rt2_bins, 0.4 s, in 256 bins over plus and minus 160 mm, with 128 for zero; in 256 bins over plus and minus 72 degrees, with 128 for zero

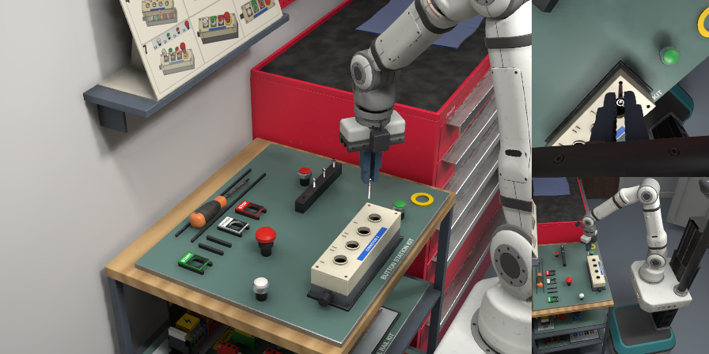R 423 -195 944, 1 0 -100, -67 -74 0, 8. Base. Camera -116 1024 1799, 45 -71 -54, -85 -52 -3

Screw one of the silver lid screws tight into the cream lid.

0 126 129 121 128 128 128 254 128 128 128
